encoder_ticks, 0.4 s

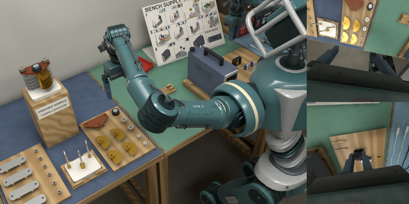R joints 101 45 -91 88 -82 97 -142, 508 -247 139, 0 0 -100, 9 -100 0, 23. L joints 5 117 13 99 120 -102 15, 344 446 273, 0 0 -100, 0 -100 0, 110. Torso joints 362. Base. Camera -458 839 1001, 63 -40 -67, -57 -82 -4
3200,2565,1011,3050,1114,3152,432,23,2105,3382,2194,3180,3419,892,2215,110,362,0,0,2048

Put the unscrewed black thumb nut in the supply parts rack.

3138,2627,989,3047,1065,3092,416,13,2105,3382,2194,3180,3418,892,2215,110,362,0,0,2048
